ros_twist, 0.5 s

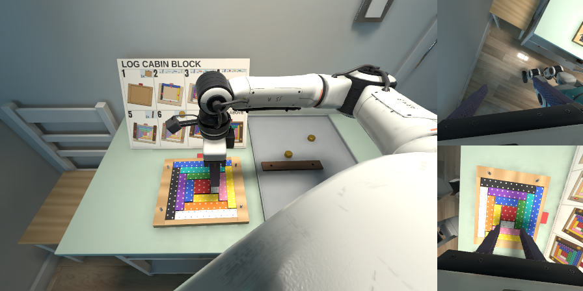R 390 -206 75, 1 0 -100, 84 -54 0, 55. L 260 402 307, 0 0 -100, 0 -100 0, 128. Base. Head -34 48. Camera 135 -44 525, 55 -38 -74, -56 -83 0

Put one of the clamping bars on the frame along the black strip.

right_twist: {linear: {x: -0.071, y: -0.214, z: 0.007}, angular: {x: -0.01, y: 0.00, z: 0.00}}
right_gripper: {position: 0.044}
left_twist: {linear: {x: 0.000, y: 0.000, z: 0.000}, angular: {x: 0.00, y: 0.00, z: 0.00}}
left_gripper: {position: 0.128}
cmd_vel: {linear: {x: 0.000, y: 0.000}, angular: {z: 0.000}}
head: {pan: 0.00, tilt: 0.00}
